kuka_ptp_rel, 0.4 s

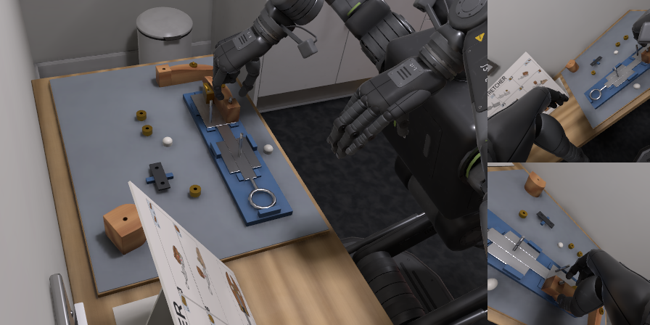R joints 146 52 -106 133 84 -82 74, 435 -182 89, 1 -13 -99, 100 7 0, 17, tips 15 24 124, 15 70 125, 7 42 72, -10 40 66, -21 39 59. L joints 138 35 -59 130 109 -114 99, 310 106 209, 0 0 -100, -100 0 0, 96, tips 15 12 123, 21 -106 124, 4 -106 125, -13 -107 122, -28 -104 102. Torso joints 142. Camera 715 605 718, -27 -66 -70, -95 30 9

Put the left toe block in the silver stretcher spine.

R: PTP_REL {A1 1.14, A2 -0.98, A3 -2.70, A4 -5.20, A5 0.07, A6 -7.31, A7 10.67}
R: GRIP(26.7)
R: SET_thumb({thumb_x 0.0, thumb_y -2.0, thumb_z 0.0})
R: SET_index({index_x 0.0, index_y 2.0, index_z 0.0})
R: SET_middle({middle_x 0.0, middle_y 0.9, middle_z 1.5})
L: PTP_REL {A1 0.07, A2 -0.02, A3 0.03, A4 -0.09, A5 0.03, A6 -0.04, A7 -0.04}
